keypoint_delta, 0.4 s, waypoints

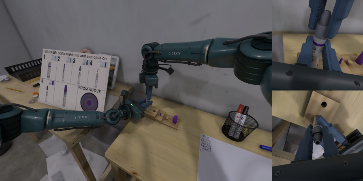R 60 327 450, 1 100 -1, 11 -1 -99, 19. L 61 367 451, 77 10 63, 63 0 -78, 18. Base. Camera 441, 0 55 83, 100 0 0

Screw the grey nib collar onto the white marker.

R500500500505499481493499518 L500500499489501515512501486 B500500500
